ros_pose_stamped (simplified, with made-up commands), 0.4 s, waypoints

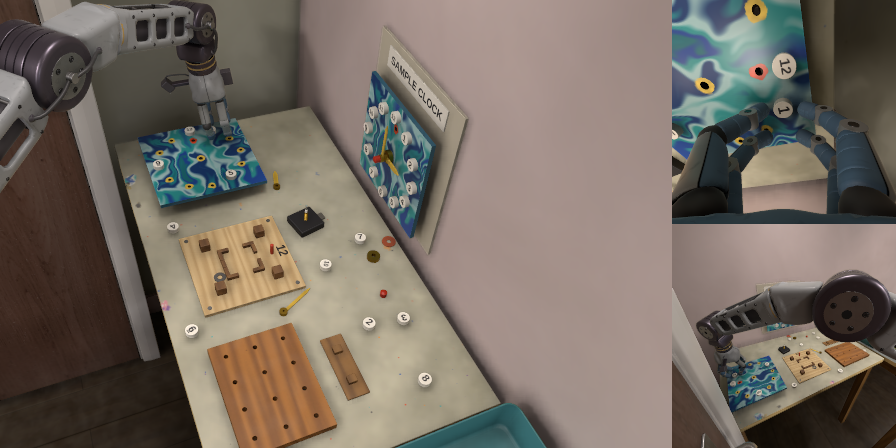R 886 507 856, 14 -4 -99, 21 98 0, 31, tips 18 -24 147, 18 23 147, -18 22 147, -18 -22 146. Base. Camera 630 -572 1723, 32 60 -73, 91 -40 7
pose: {position: {x: 0.8859, y: 0.5069, z: 0.8563}, orientation: {x: 0.106, y: 0.992, z: -0.010, w: 0.073}}
gripper: {position: 0.0309}
thumb: {thumb_x: 0.0184, thumb_y: -0.0235, thumb_z: 0.1465}
index: {index_x: 0.0184, index_y: 0.0234, index_z: 0.1467}
middle: {middle_x: -0.0184, middle_y: 0.0221, middle_z: 0.1468}
ring: {ring_x: -0.0184, ring_y: -0.0219, ring_z: 0.1464}
base: {forward: 0.0000, left: 0.0000, turn_left: 0.000}

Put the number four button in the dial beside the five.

pose: {position: {x: 0.8856, y: 0.4960, z: 0.8698}, orientation: {x: 0.163, y: 0.984, z: -0.009, w: 0.067}}
gripper: {position: 0.0303}
thumb: {thumb_x: 0.0184, thumb_y: -0.0229, thumb_z: 0.1462}
index: {index_x: 0.0184, index_y: 0.0238, index_z: 0.1468}
middle: {middle_x: -0.0184, middle_y: 0.0217, middle_z: 0.1469}
ring: {ring_x: -0.0184, ring_y: -0.0216, ring_z: 0.1466}
base: {forward: 0.0000, left: -0.0005, turn_left: 0.000}
